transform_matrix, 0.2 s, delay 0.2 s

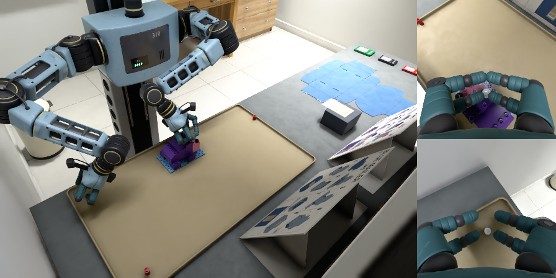R 360 -420 58, -31 -54 -78, -87 50 0, 21, tips 19 -19 109, 19 19 109, -19 19 109, -19 -19 109. L 429 -21 114, 44 45 -78, 71 -70 0, 0, tips 19 6 108, 19 -7 108, -19 -11 109, -19 10 110. Base. Camera 987 -468 805, -53 48 -70, 64 77 4
right matrix: -0.390 -0.865 -0.315 0.360 -0.676 0.501 -0.540 -0.420 0.625 0.002 -0.781 0.058; gripper: 0.021; thumb: 0.019 -0.019 0.109; index: 0.019 0.019 0.109; middle: -0.019 0.019 0.109; ring: -0.019 -0.019 0.109
left matrix: 0.550 0.710 0.440 0.429 0.552 -0.704 0.447 -0.021 0.627 -0.003 -0.779 0.114; gripper: 0.000; thumb: 0.019 0.006 0.108; index: 0.019 -0.007 0.108; middle: -0.019 -0.011 0.109; ring: -0.019 0.010 0.110
base: 0.000 0.000 0.000

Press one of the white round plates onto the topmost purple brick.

right matrix: -0.390 -0.866 -0.314 0.361 -0.676 0.501 -0.541 -0.420 0.626 0.001 -0.780 0.058
left matrix: 0.550 0.710 0.440 0.428 0.552 -0.704 0.447 -0.019 0.627 -0.003 -0.779 0.115; index: 0.019 -0.006 0.108; middle: -0.019 -0.007 0.108; ring: -0.019 0.007 0.108
